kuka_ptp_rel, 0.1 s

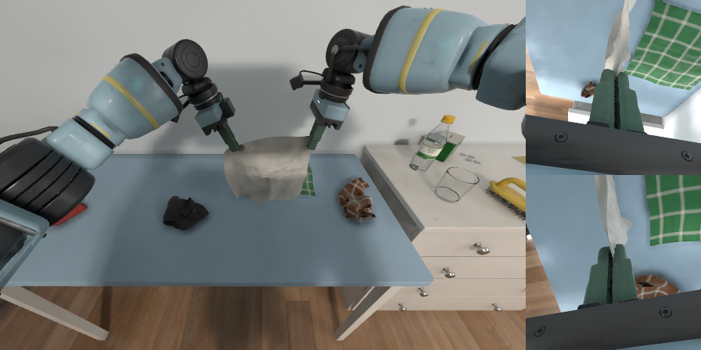R joints 141 14 -124 54 -43 79 -61, 639 -127 1070, 0 21 -98, 100 1 0, 2. L joints 113 14 -63 55 90 -96 -49, 640 76 1064, 0 -38 -92, 100 1 0, 2. Torso joints 422. Base. Head 0 40. Camera 191 0 1340, 77 0 -64, 0 -100 0

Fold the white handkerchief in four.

R: PTP_REL {A1 -0.73, A2 -0.34, A3 -0.16, A4 -0.86, A5 -0.51, A6 -0.90, A7 -0.20}
R: GRIP(0.5)
L: PTP_REL {A1 -0.42, A2 -0.09, A3 -0.19, A4 -0.25, A5 -0.95, A6 1.34, A7 -0.27}
L: GRIP(0.2)
